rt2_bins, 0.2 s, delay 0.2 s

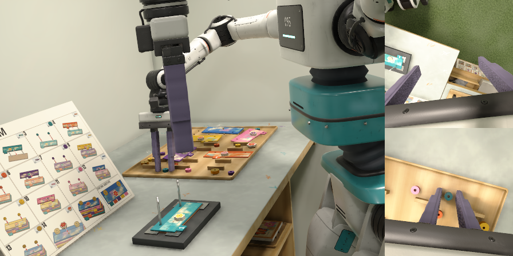R 467 -296 18, 7 18 -98, 93 -35 0, 31. L 426 397 290, 0 0 -100, 0 100 0, 128. Base. Camera 447 1102 462, -5 -97 -23, -99 8 -11

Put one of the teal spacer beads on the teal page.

0 128 128 128 128 128 128 230 128 128 128 128 128 128 0 128 128 128
